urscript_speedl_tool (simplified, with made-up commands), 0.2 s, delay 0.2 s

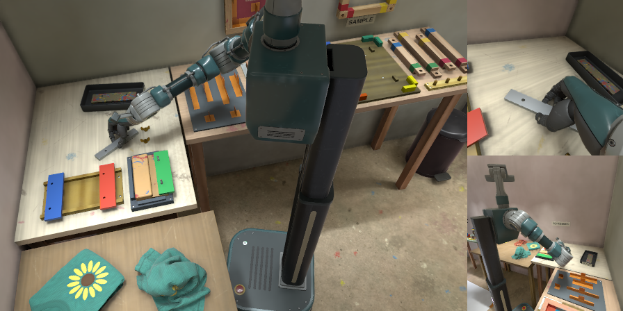R -431 990 886, -25 92 -29, -76 -1 65, 11, tips 16 28 124, 15 65 125, 6 44 66, -10 40 58, -21 40 53. Base. Camera 1005, -1 77 64, 100 1 0

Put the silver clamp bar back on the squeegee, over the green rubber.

speedl(in_tool([0.050, -0.023, -0.117, 0.05, 0.00, -0.09]), a=5)
rq_move(254)
set_thumb([-0.003, -0.035, 0.015])
set_index([-0.007, 0.029, 0.015])
set_middle([0.000, 0.005, -0.006])
set_ring([0.000, 0.000, 0.000])
set_little([-0.002, 0.005, -0.005])
set_base([0.000, 0.000, 0.00])
